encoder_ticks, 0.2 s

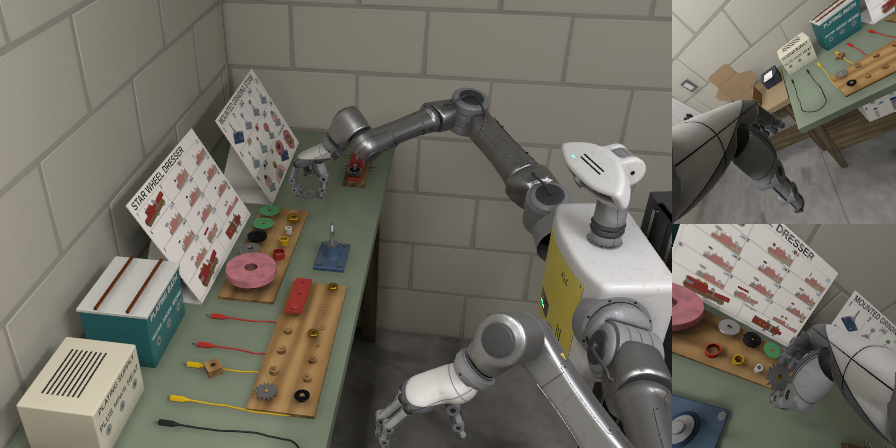R joints 84 91 -77 110 71 -69 65, 655 -472 142, 0 0 -100, 93 -36 0, 40, tips 14 22 134, 26 79 135, 7 78 135, -11 47 61. L joints 18 89 21 138 89 -93 52, 461 401 202, 0 0 -100, -100 0 0, 104, tips 9 10 133, 25 -112 135, 7 -113 135, -11 -113 131. Torso joints 615. Base. Camera 610 1180 1083, -1 -85 -53, -100 2 0
3004,3084,1171,3302,2861,1267,2791,40,14,22,134,26,79,135,7,78,135,-11,47,61,2253,3061,2289,3614,3059,985,2639,104,9,10,133,25,-112,135,7,-113,135,-11,-113,131,615,0,0,2048

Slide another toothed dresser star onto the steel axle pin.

2976,3147,1178,3285,2897,1321,2700,25,14,32,133,25,74,134,7,74,134,-11,47,61,2254,3062,2288,3614,3058,985,2639,104,9,10,133,25,-112,135,7,-113,135,-11,-113,131,615,0,0,2048
